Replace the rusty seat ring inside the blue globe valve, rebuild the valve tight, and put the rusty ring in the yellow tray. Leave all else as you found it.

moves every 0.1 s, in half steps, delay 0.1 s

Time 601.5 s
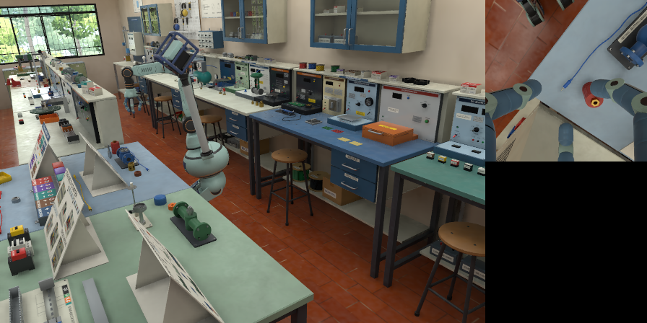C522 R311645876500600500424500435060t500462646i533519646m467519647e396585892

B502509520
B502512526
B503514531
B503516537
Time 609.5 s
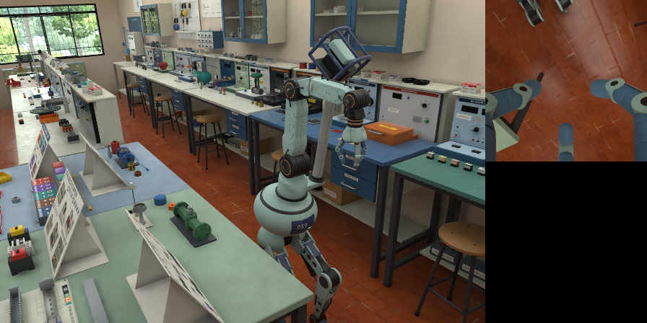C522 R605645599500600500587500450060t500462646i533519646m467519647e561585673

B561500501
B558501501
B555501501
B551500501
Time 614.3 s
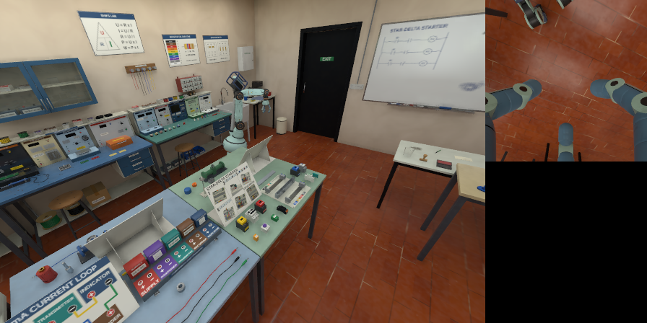C531 R570689879500600500575500566060t500462646i533519646m467519647e485629861

B576497454
B576497454
B576497455
B576497454
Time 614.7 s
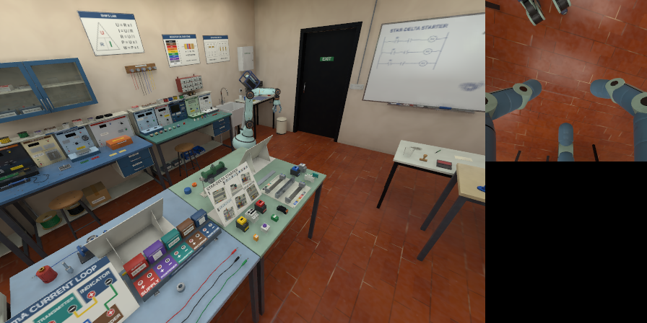C531 R604689872500600500584500555060t500462646i533519646m467519647e518629866

B575497455
B575496454
B575497455
B573497456
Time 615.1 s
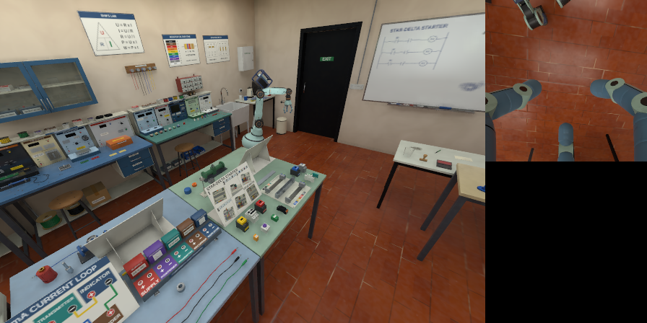C531 R638689859500600500590500543060t500462646i533519646m467519647e552629866

B573497456
B571497457
B570497458
B569498459
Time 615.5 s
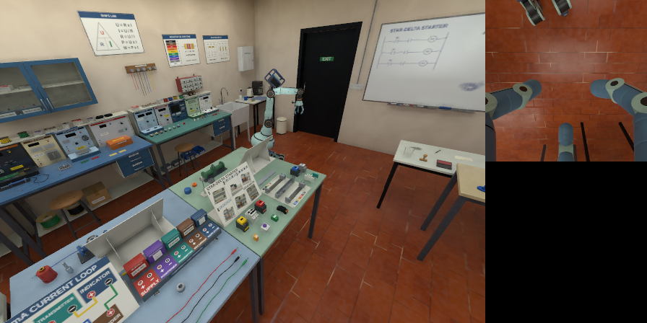C531 R668689843500600500595500530060t500462646i533519646m467519647e583629861

B567498460
B565498460
B564497461
B563498462
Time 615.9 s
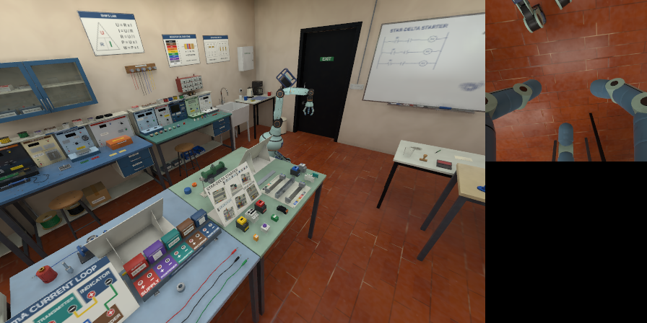C531 R693689826500600500598500518060t500462646i533519646m467519647e612629854

B560498464
B558498465
B555498467
B553499468
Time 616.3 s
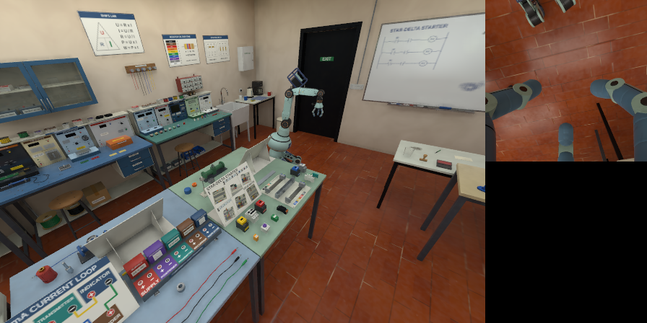C531 R714689806500600500600500507060t500462646i533519646m467519647e636629844

B550499470
B548499471
B545499473
B542499475
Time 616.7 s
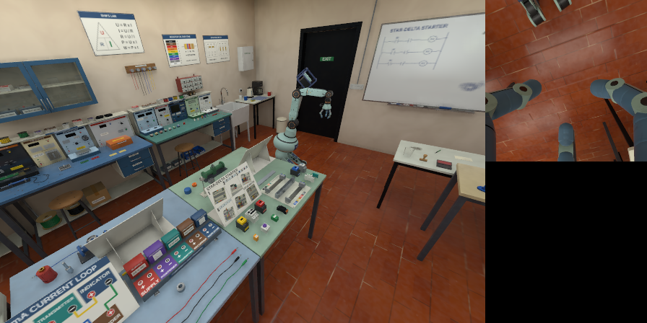C531 R730689789500600500600500498060t500462646i533519646m467519647e656629833

B539499476
B536499478
B534499480
B530500482
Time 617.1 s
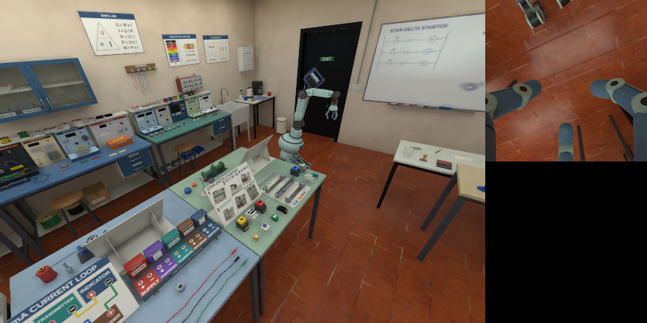C531 R741689774500600500600500490060t500462646i533519646m467519647e671629824

B527500484
B523500486
B520500488
B517500490
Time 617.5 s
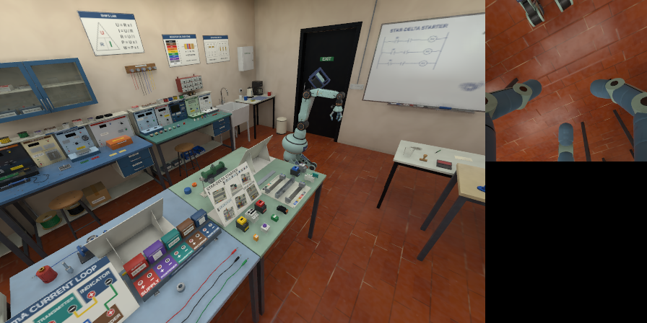C531 R748689764500600500599500485060t500462646i533519646m467519647e680629817

B514500492
B510500494
B506500496
B503500498
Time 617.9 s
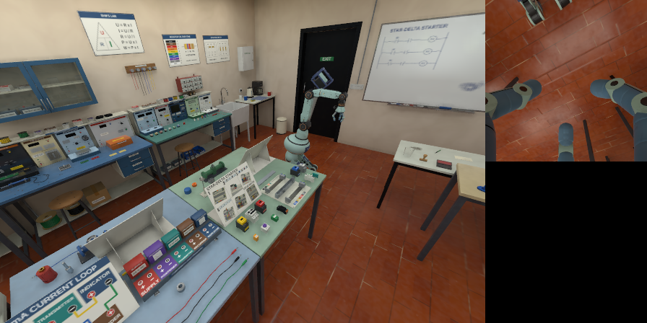C531 R752689758500600500599500483060t500462646i533519646m467519647e685629813

hold
hold
hold
B501500499
B504500498
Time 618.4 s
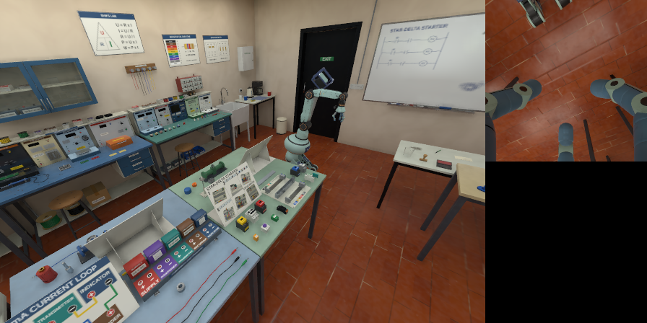C531 R752689757500600500598500482060t500462646i533519646m467519647e686629812

B508500496
B511499494
B514499491
B517499489
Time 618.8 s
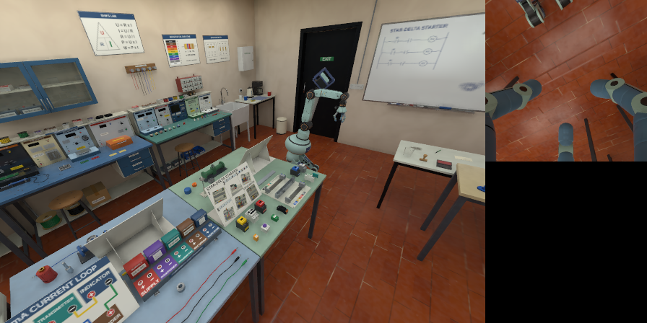C531 R754689754500600500598500481060t500462646i533519646m467519647e688629810

B521499487
B524499486
B528499484
B531499482
